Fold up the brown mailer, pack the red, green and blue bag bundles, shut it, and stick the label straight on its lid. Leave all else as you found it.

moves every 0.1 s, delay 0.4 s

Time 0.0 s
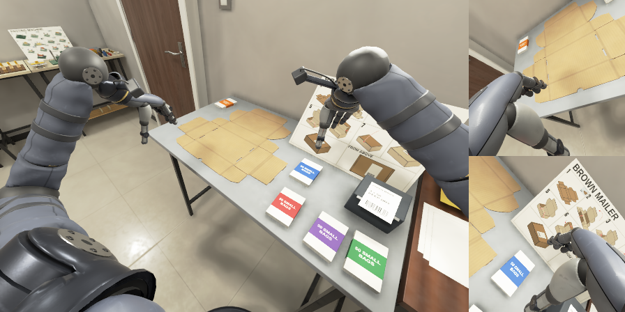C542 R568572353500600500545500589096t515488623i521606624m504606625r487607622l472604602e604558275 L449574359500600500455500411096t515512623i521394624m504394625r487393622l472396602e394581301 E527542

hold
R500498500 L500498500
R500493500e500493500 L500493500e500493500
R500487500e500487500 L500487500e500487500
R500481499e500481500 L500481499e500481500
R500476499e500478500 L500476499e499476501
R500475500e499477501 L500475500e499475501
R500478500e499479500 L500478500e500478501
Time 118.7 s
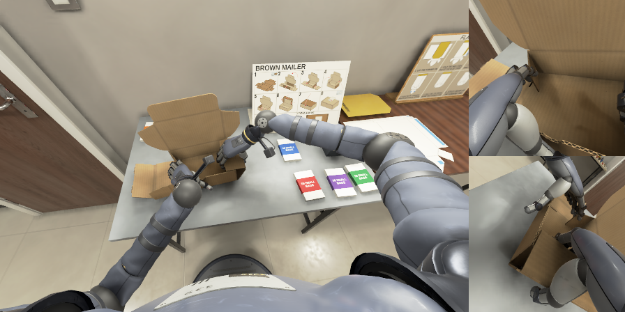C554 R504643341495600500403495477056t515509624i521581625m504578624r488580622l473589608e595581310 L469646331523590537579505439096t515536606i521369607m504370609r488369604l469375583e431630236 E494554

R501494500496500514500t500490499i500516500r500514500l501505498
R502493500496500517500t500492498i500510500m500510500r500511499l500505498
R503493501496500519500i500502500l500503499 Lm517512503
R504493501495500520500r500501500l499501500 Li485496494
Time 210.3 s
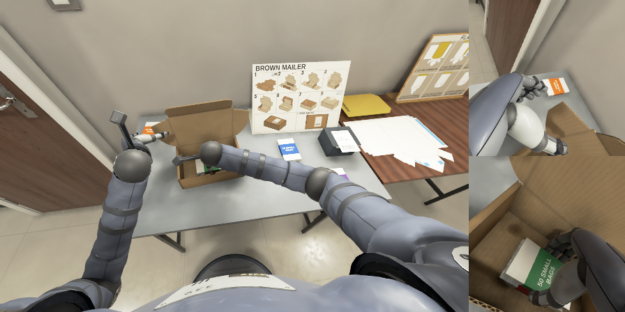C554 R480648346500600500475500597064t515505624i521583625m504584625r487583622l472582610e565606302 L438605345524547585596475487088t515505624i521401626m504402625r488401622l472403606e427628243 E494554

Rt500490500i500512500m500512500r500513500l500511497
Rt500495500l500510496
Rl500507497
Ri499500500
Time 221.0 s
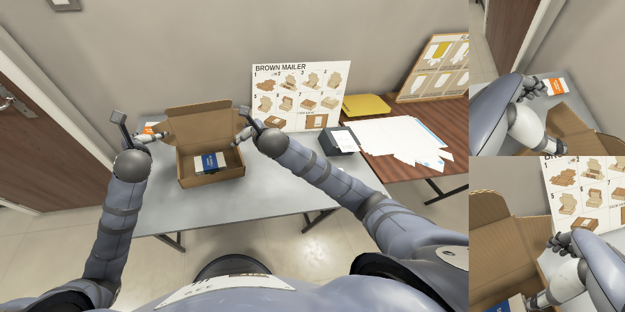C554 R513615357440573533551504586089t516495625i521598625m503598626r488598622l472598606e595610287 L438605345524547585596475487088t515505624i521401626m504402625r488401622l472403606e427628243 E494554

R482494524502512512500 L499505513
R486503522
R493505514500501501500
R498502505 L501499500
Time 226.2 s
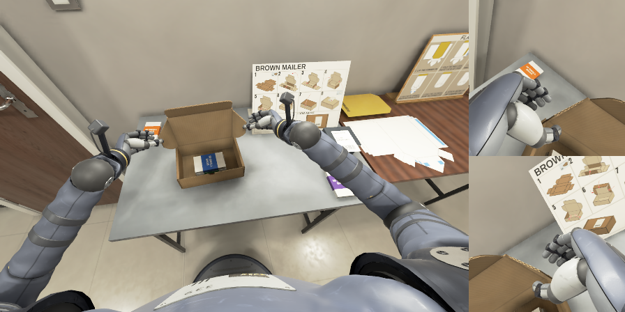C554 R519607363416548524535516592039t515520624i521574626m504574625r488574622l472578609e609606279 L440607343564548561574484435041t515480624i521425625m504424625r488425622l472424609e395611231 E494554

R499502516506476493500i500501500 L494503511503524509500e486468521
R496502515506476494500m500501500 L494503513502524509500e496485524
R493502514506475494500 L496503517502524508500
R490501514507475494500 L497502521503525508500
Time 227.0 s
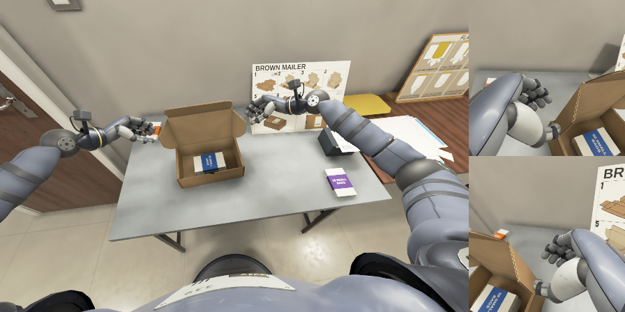C554 R520609373426563475467498594037t515521624i521573626m504573625r488573622l472575609e612586296 L434609351577563512514502401035t515478624i521428625m504428625r488427622l472425609e376583243 E494554

R484499493 L518499502
R483500494 L517500503
R482501495 L517500504
R483500495 L517500504
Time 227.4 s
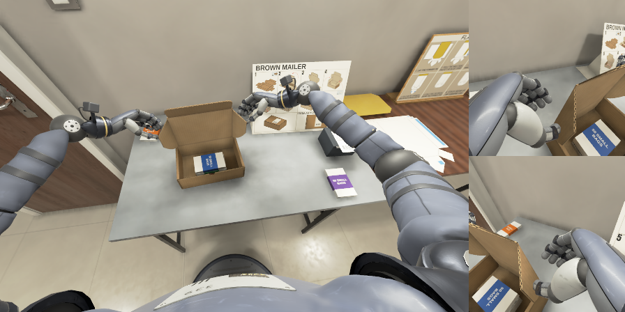C554 R514610374433566468453496588037t515521624i521573626m504573625r488573622l472575609e603587302 L439610355575567502498505400035t515478624i521428625m504428625r488427622l472425609e381587253 E494554

R484500495t501500500 L517500503
R484500495 L517500503t501500500
R484500496 L516500504
R485500497t502501500e495498504 L515500503t502499500
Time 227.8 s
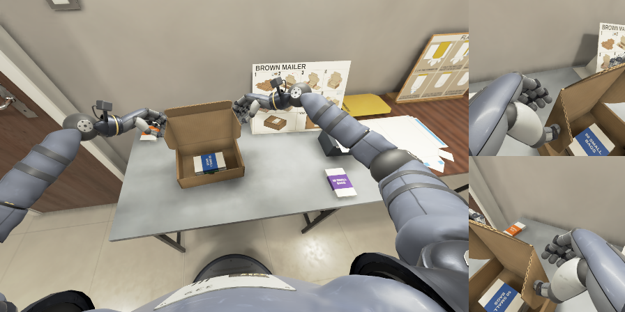C554 R507609371433566468453496588037t514521624i521573626m504573625r488573622l472575609e601587303 L446610357575567502499505400036t514479624i521428625m504428625r488427622l472425609e383589256 E494554

R488500497t503501500 L512500502t503499501
hold
R498500499t503501500 Li500499500r500501500l500502500
Rt503501500 Lt502494499i500502500m500501500r500505500l500505500
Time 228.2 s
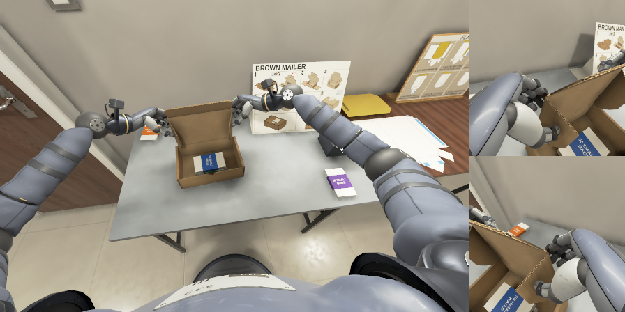C554 R501609370433567468453496588037t513521624i521573626m504573625r488573622l472575609e598588304 L452610358574567502499505400037t513480624i521428625m504428625r488427622l472425609e385590259 E494554

Lt501493499
Rt503502500i500499500 Lt501499499i501500500m500499500r500498500l500498500
Lr500496500
Rt502501500m500498500r500497500l500497500 Lt501500500m500502500r500503500l500503500
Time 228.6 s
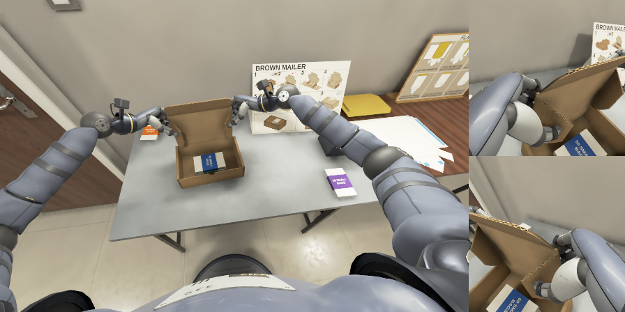C554 R499610369433567468453495588038t514521624i521573626m504573625r488573622l472575609e597587305 L455610359575567502498505400036t514479625i521427625m504428625r488429622l472427609e386591261 E494554

R497499503t501500500m500495500r500495500l500495500 L501499503t501500500m500504500r500505500
R494499506499500499500r500495500l500495500 L501499507499499500500i500499500
R494499506t500501500m500495500r500495500l500495500 L501500508m500504500r500505500l501505500
R496500505t500501500m500495500r500495500l501495500 L500500506m500504500r500505500l501505500
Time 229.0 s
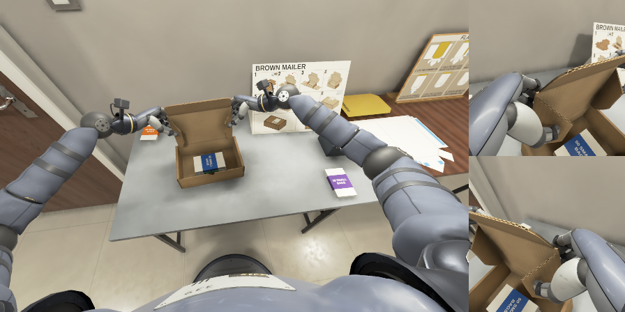C554 R499610369433566468453495588038t515521624i521573626m504573625r488572622l472575609e597588305 L455610359575567502499505400037t514479624i521427625m504428625r488428622l472426609e386591260 E494554

R498500503m500495500r500495500l501495500 L500500503m500504500r500505500l500505500
Rt501505500i500497500m500499500r500498500l500498500 L501500502t501499500m500504500r500505500l500505500
R499501501t502521495i500489497m500497498 L501501502m500502500r500505500l500505500
R499501502t504535489i500482495m500493497 L500501502t502486498i499505499m500502499r500496500l500496500
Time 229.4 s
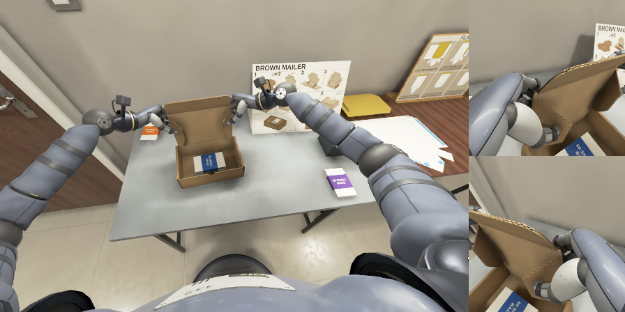C554 R497609371433567467453497588035t515520624i521572626m504567625r488566622l472569609e595587307 L455609361575567502499504400036t514481624i521426625m504433625r488435622l472433609e387591262 E494554

R499500502t504537485i499481494m501490496 L500500502t503471493i499513498m500504498
R499499501t502523490i499483494m501491496 L500500502t504460485i499520495m500509496
R499499500t501513495i499482494m500493498r500495500l500495500 Lt504470488m500512495
Rt500508498i500484495m500494499l500494500 Lt502480492i500516495m501515495r500504500l500504500
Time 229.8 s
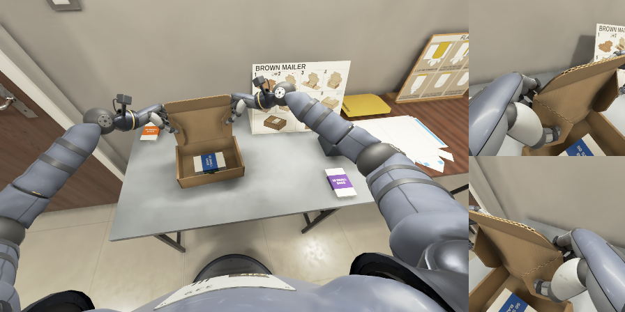C554 R496609372433567467453497588024t515528623i521568625m504564625r488563622l472566609e594587307 L455609362575567502499504400035t514482624i521426625m504436625r488441622l472440609e388591264 E494554

Rt500507498i500486496m500494499r500495500 Lt500494499i500511497m501511497r500506500l500506500
R501500498t500511496i500485495m500494498r500496500l501496500 L500499499t500494499r500506500l500506500
R502500495502500502500t500514495m500494498r500496500l501497500 L501499495502501499500t500491497i499510497m500511496r500505500l500505500
R503501491504499505500i499487496l500497500 L502500490505502498500t500488496i500510497m500511496r500504500
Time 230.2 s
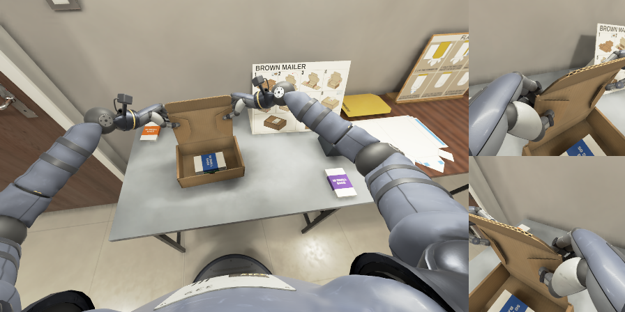C554 R496609373433567467453497588003t516542620i520561623m504558623r488561622l472563609e593587307 L455610363575567502499504400001t516456618i520438623m504441623r488435622l472433609e388591264 E494554

R504502486507497508500t500517493i499486495m501494498 L504502485510504496500l501503500
R505504482510494512500t501520491i499484493m501493497 L504504481514506494500t500485494i500510496m501511495r500502500
R505506480511493514500t501524489i500482492m501492496 L504506480516506492500t500484494i499510497
R505508481512493515500t502525488i500481492m500491496 L505508481516507492500t500480492i499511496m501511495
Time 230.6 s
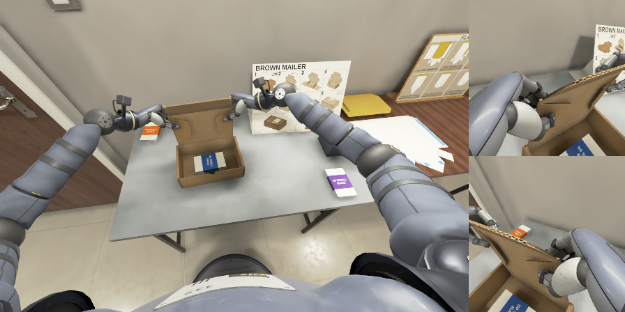C554 R496609371432566468453494588003t516539621i521558624m504556623r488556622l473558609e594587307 L455609362575566503499506400002t516460621i520441623m504445624r488442622l472441609e388591263 E494554

R505510481512493514500t501527487i499480491m500489496r500499500l500499500 L505510481516507493500t500476489i499513495m500512494
R504511481512493513500r500498500l500498500 L505512481517507494500t500474487
R503513481513493511500 L505514482517507495500t500472486i500515494m500514493r500501500l500501500
R503514482514493511500t499529486i494482492 L505515484516506496500m502514494r500503500l500503500
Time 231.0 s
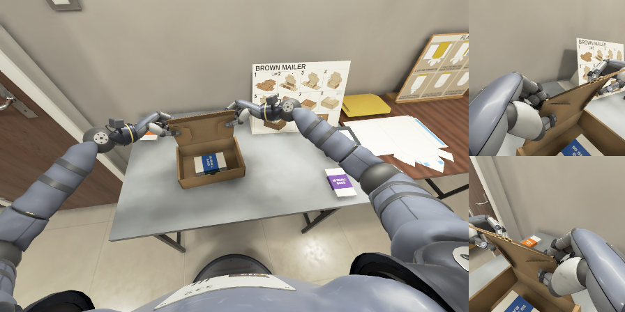C554 R498610365424558472450474582003t517539622i522558624m505555623r488555622l472557609e598596299 L456610355581558510493527404002t517461622i521443623m505446624r488445622l473443609e387597254 E494554

R503516484514493511500 L504517485516506497500
R502518485513494511500 L504518486517506497500
R502519487513494511500 L505519487517506496500t498470485i497512494
R502520488513494510500t500530484i500485493m501490495r501495498 L504520488516506496500i497511495m496516492e526516497
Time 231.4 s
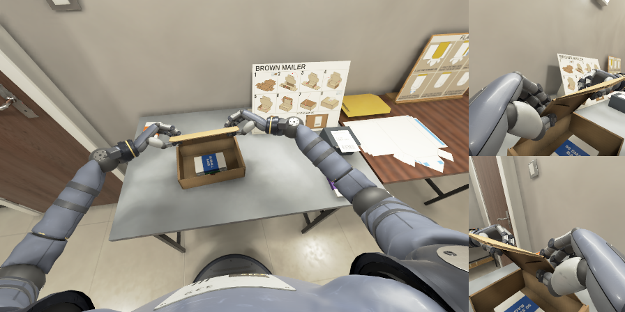C554 R500614358416549475450450571003t518538623i526556624m504554624r488553622l472555609e595608289 L458614347586548516487551415001t516462623i521444623m501447624r488446622l473444609e395609244 E494554

R500515493509496507500 L503515493511505497500m496516491r501505498
R499509498 L502509498
Rt499531485i499487494 Lr501507497
hold
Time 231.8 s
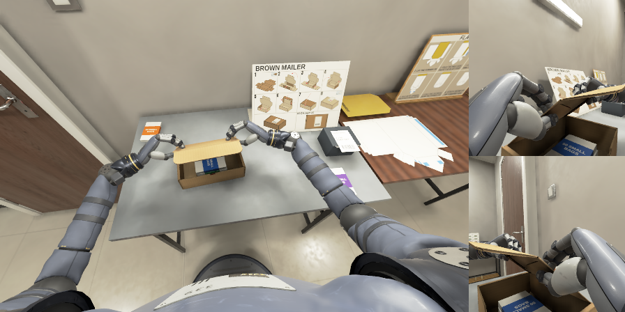C553 R502620352411540477455429554003t517537623i520555624m504554624r488553622l472555609e588617281 L459620342589540521485571431002t518463623i521446623m509445625r488447622l473446609e407620239 E494554

Lt500474488i500510496m502514493r501506497
L502503502t500489496i500504498m501506497r500502499
Lt500501500i500499500m500499500r500499500
Lt500502500i500498500m499498500r500498500l500498500
Lt500502499i500497500m499496500r500496500l500496500
Rt498531484m501489494r500495498 Lt500503499i500496500m500496500r500496500l500495500
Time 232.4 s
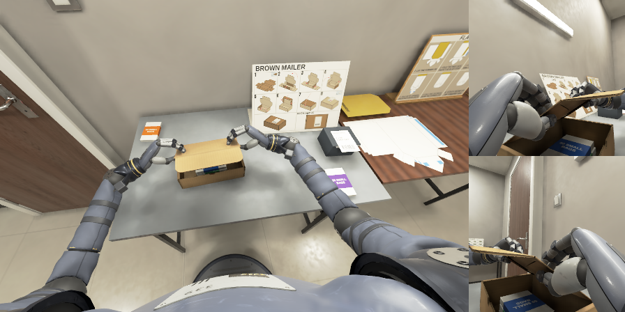C554 R502622350410537478457424549003t517537623i520554623m504554624r488553622l472555609e585620279 L460622340591536521484576437001t515462623i520446623m503446625r488447622l473446609e412622239 E494554

Lt499509500i500487501m500487500r500485500l499486500
Lt499519501i500476502m501481500r501476499l500479500
Lt500530500i501469502m501473500r500473499l501476501
Lt501536498i501472501m501473500r500479501l500477498
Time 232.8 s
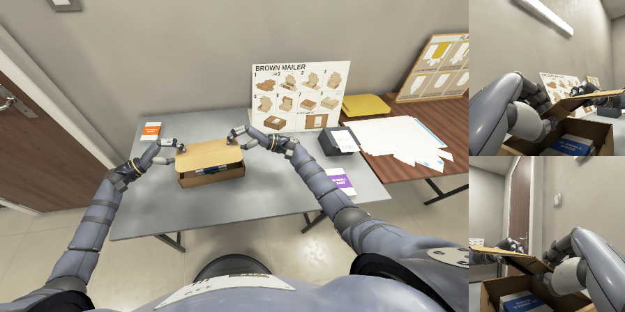C554 R502622350410537478457424549003t516537623i520554623m504554624r488553622l472555609e585619279 L460622340591537521484576437009t516467623i520443623m502442625r488444622l473443609e411622239 E494554

Lt501535495i501482501m501479500r500482500l500482496
Lt500512499i500491500m500488500r500487500l500488496
Lt499497502i500498500m500495500r500491499
Rt497530485i500488495m500488494 Lt499490503
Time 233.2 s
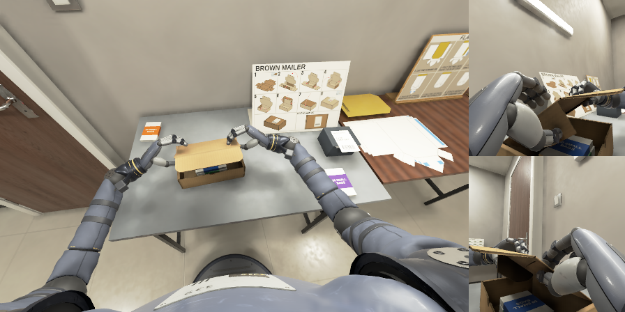C554 R502622350410537478457424549003t516537623i520554623m505555623r487553621l472555609e585619279 L460622340591537520484575436060t515491624i520414626m503418625r488418621l473418611e411622239 E494554

Lt500491503l500498499
Lt500494501
R498504500499499500500 L499500502t501495501
L498499501
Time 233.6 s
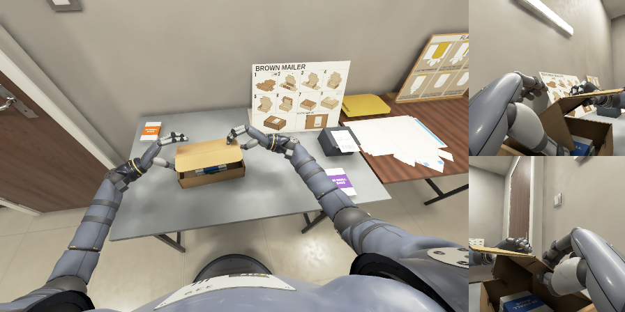C554 R502622350410537478457424549003t516537623i520554623m505555623r487553621l472555609e585619279 L460622340591537520484575436093t515510623i521402626m504402625r488402622l472403606e412622239 E494554

L496499501
L491500499
Ri499489495m499487493r501494497 L485500497t500501500
L479500495
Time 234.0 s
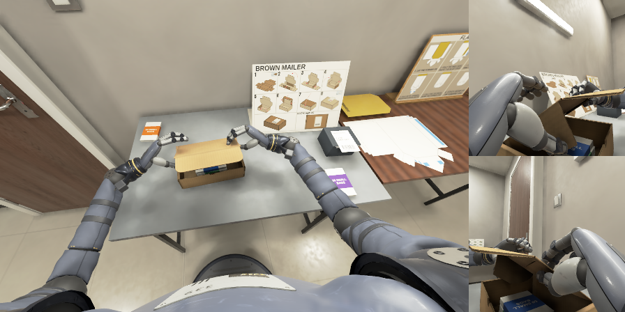C554 R502622350410536478457424549003t516537623i521554624m506555624r487552621l472555609e585620279 L460622340591537520484575436086t515504625i521402626m504402625r488401621l472402605e411622239 E494554

L474501495t500502500
L469500495
L467498495
R499504501 L482489498495502508500
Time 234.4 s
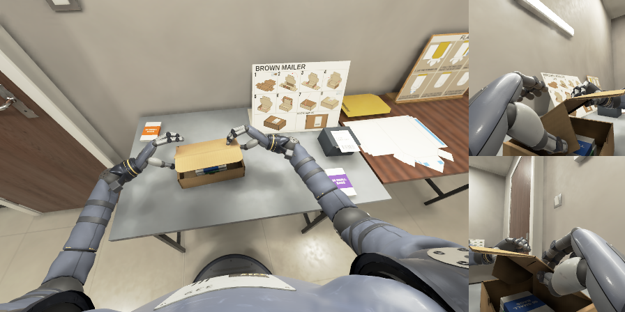C554 R502622350410536478457424549003t515537623i521554624m504554624r487553621l472555609e584620279 L456622339591537520484575436086t515503625i521402626m504402625r488401621l472402605e410622239 E494554

L503478502489505517500e461470505
L517472504487504523500
Rt498530485i499490496m503486492 L522473504487501526500
R499504501 L525475503489496526500
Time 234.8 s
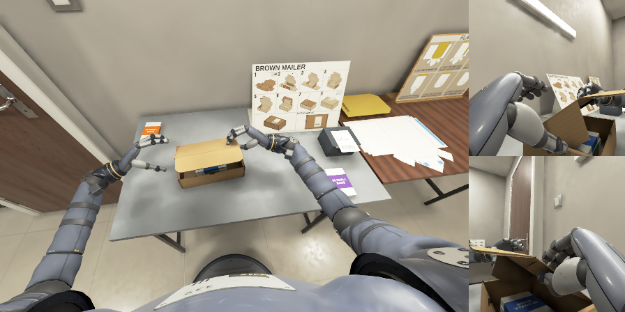C554 R502622350410536477457423548003t515537623i521554624m502554623r487552621l472555609e584620279 L443621337590538520483575436087t515504625i521402626m504402625r488401621l472402605e406619237 E494554

L527478503491493526500
L531482502493490524500
L533485502495487523500
L537489501497484522500
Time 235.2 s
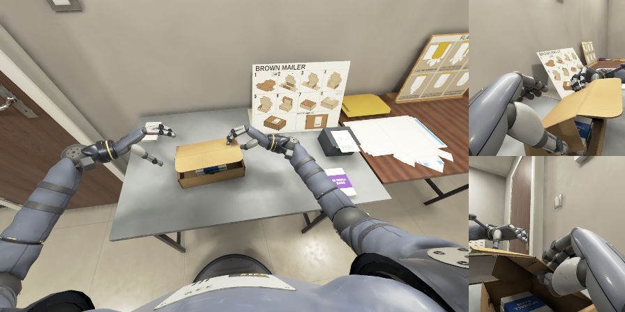C554 R502622350410536477457423548003t515537623i521554624m501554623r487552621l472555609e584620279 L450611338572569506458551425087t515504625i521402626m504402625r488401621l472402605e389605241 E494554

Rt497530485m504485491 L539492502499481521500
L540495503502478518500
L540497502505476516500
L538497500507475513500
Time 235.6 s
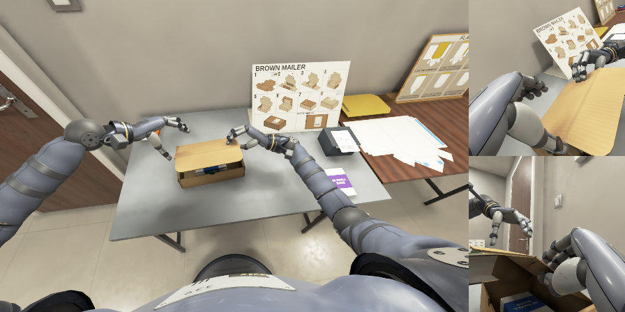C554 R502622350410536477457423548003t515537623i521554624m501554623r487552621l472555609e584620279 L462605338543590507457528414087t515504625i521402626m504402625r488401621l472402605e381589251 E494554

L535496498509474511500
L529500498509477507500e552511531
L522505498508481504500e540508520
L512506499505488502500e524506509
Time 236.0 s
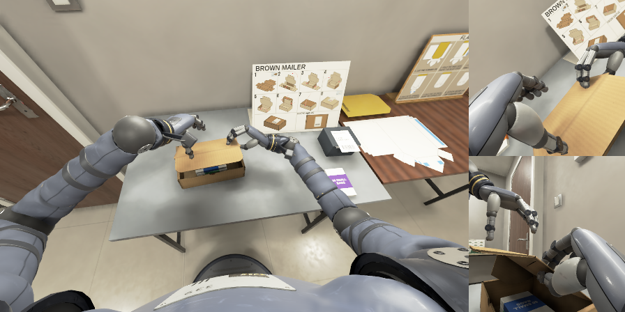C554 R502622350410536477457424548003t515537623i521555624m505554623r487552621l472555609e584619279 L478603338514597520480522405087t515504625i521402626m504402625r488401621l472402605e396595271 E494554

Le510504502
hold
hold
hold
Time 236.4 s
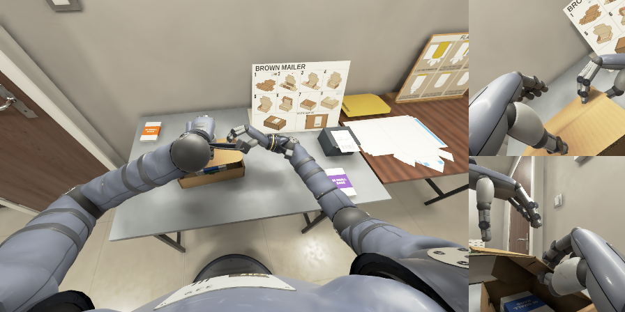C554 R502622350410536477457424548003t515537623i521554624m505554623r487552621l472555609e584619279 L488603338498594533507533406087t515504625i521402626m504402625r488401621l472402605e417600285 E494554

L500501501500500500500
L500503500
R499504500 L502510498
R499505500500500499500 L503516497
R499505500501500500500 L502518498
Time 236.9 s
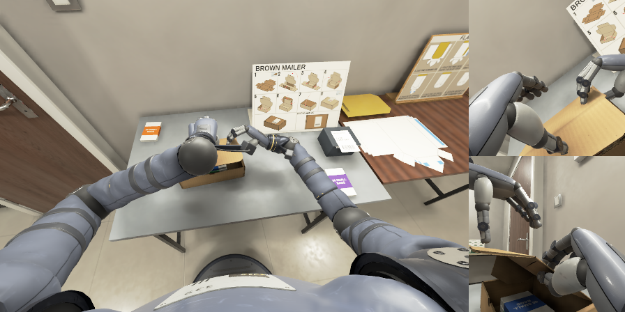C554 R502622350410536477457424549003t515537623i521554624m505554623r487552621l472555609e584620279 L489604338497594534509534406087t515504625i521402626m504402625r488401621l472402605e420601286 E494554

R499504500501500500500t497530485i500492497m500485491r502493497 L501518499t500500499
R499503500501499500500 L500517501
R499502500 L499517502
R499501500 L498516504
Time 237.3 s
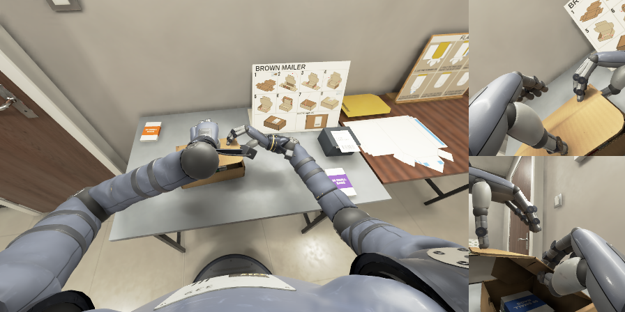C554 R502622350410537478457424548003t514537623i521554624m505554623r487553621l472555609e584620279 L489607337497594534509534406087t515504625i521402626m504402625r488401621l472402605e420603284 E494554

L498515506t500499500e495501497
L497514509
Rt500531484i499495498 L496513511
L496512513t499496501
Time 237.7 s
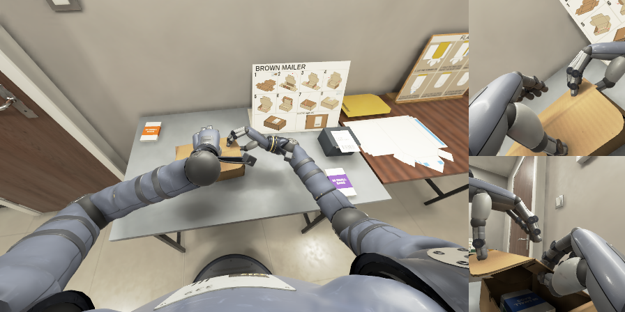C554 R502623349410537478457422546003t514536623i521554624m506554623r488553621l472555609e583620279 L490614337497594534509534406089t515506624i521402626m504402625r488401621l472402605e419605281 E494554

L496511515
L495509517t499494502
Rt503532484 L495506515t499493502
L497503510t499491502
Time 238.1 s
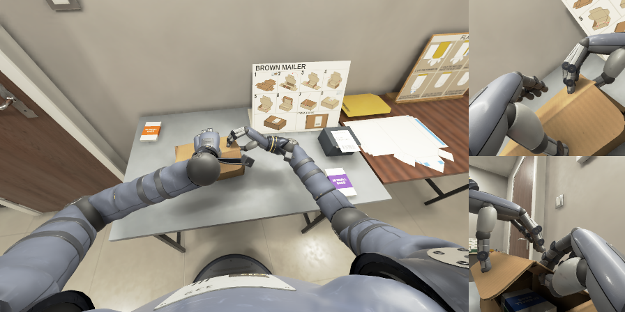C554 R502623349410537478457422546003t512536623i521553623m506553623r488553621l472555609e583620279 L489619340497594533509533406091t516508623i521402626m504402625r488401621l472402605e418605280 E494554

L498502504t499490502
Lt499489502
hold
Rt504532484r501493496 Lt499490502
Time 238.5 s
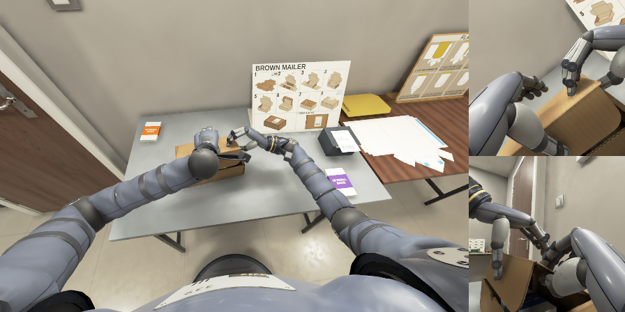C554 R502623350409536478458422546003t512536623i520553623m506553622r488553621l472555609e583620279 L488622345497594533509533406093t515510623i521402626m504402625r488401621l472402605e417605280 E494554

Lt499490502
hold
hold
R501503497502500500500t505532484i500496498r500494497 L499504501t500490501
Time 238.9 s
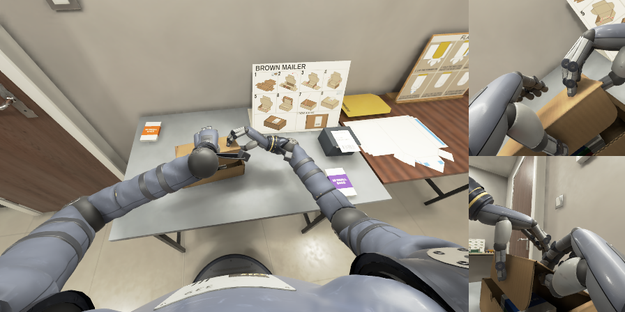C554 R502623350409536478458422546003t512536623i520553623m506554623r488553621l472555609e583620279 L488623346497594533509533406090t515507624i521402626m504402625r488401621l472402605e417605279 E494554

R501505496505500501500 L499508501
R501507495506500501500 L500510501
R501507496506499501500 L500509501
R501507496506499501500e499500499 L499509501
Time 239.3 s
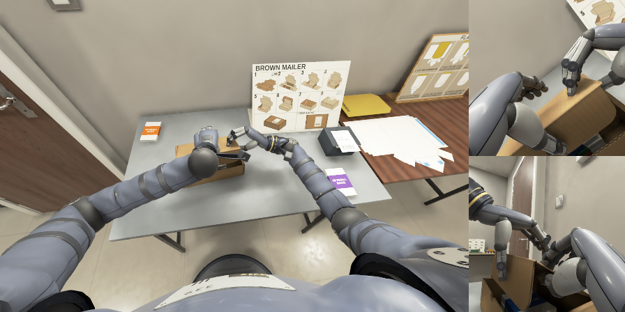C554 R502623350409536478458422546003t512536623i520553623m506554622r488553621l472555609e583620279 L488623346497594533509533406088t514505624i521402626m504402625r488401621l472402605e417605279 E494554

R501507496506500501500t506532484e499500499 L499508500
R501505497504500501500e500501499 L501503495
R500503498 L502496490t501492502e500500500
L502483491e501496505
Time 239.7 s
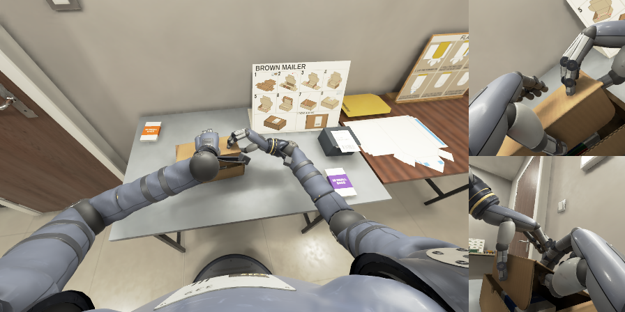C554 R502626349408536482460417538003t512536623i521553623m506554622r487553621l472555609e582621278 L488627345497594533509533406087t514504624i521402626m504402625r488401621l472402605e417607278 E494554

R500502498499499499500 L501471497t501495501e502492510
L500465500t501497501e504490514
L498467503500499500500t501500500e504489514
L494481510500498500500t500505499
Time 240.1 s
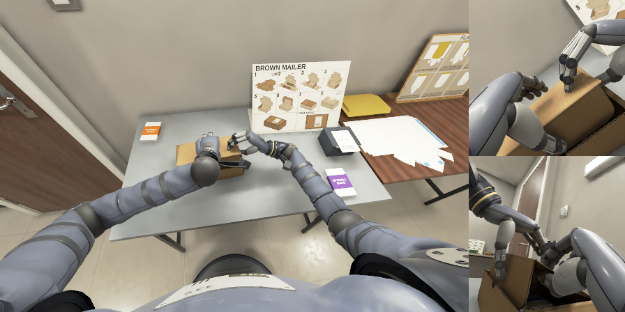C554 R502627348408535484462414534003t513536623i521554623m506554623r487553621l472555609e581621277 L488628343497594533509533406085t514502625i521402626m504402625r488401621l472402605e417607277 E494554

Rt507532484i500494498 L490496517500498500500t499506499
L488506520500498500500t499506499
L488508518500498500500
L492509511
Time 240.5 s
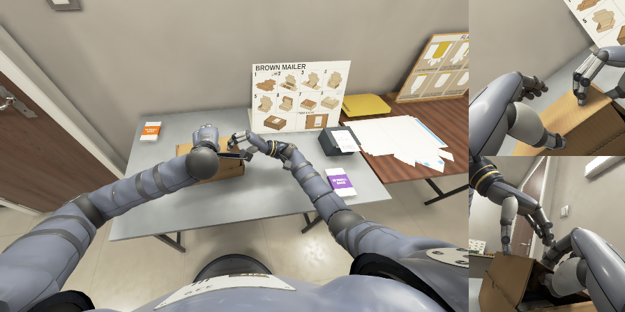C554 R502627348408535484461414534003t513536623i521554623m506554623r487553620l472555609e581621277 L488615342497594534510534406081t516498626i521402626m504402625r488401621l472402605e418603282 E494554

L497510503
L500507499
hold
Lt500501499
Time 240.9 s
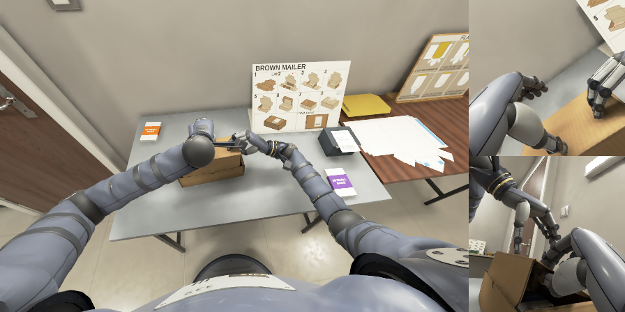C554 R502627348408535484461414534003t514536623i521554624m506554623r487553620l472555609e581621277 L484615350496594533512534407087t515504625i521402626m504402625r488401621l472402605e416602282 E494554

Lt501501499
Rt506524490i500497499m499489494r501495498
Rt502509497i500499499m499496498r500498499
R500499501t500499500i500501500m500501500r500501500l500501500
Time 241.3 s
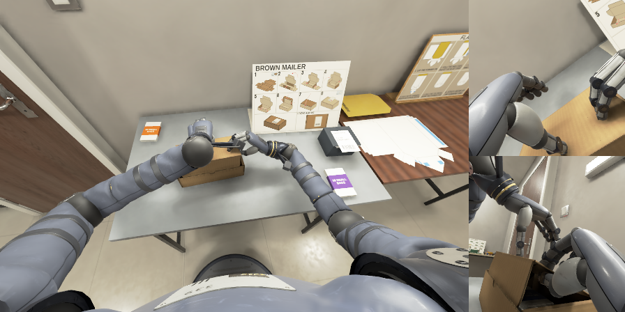C554 R502627348408535484461414534003t513536623i521553623m506554622r487553620l472555609e581621277 L483618351496594533513534407087t515504625i521402626m504402625r488401621l472402605e416603281 E494554

Rt500498500i500502500m500502500r500502500l500503500 Lt501501500
Rt500497499i500504500m501504500r500504500l500504500
R500500500t500497499i500505500m501505500r500505500l500505500
Rt501494500i500509501m500509502r500510500l500511500
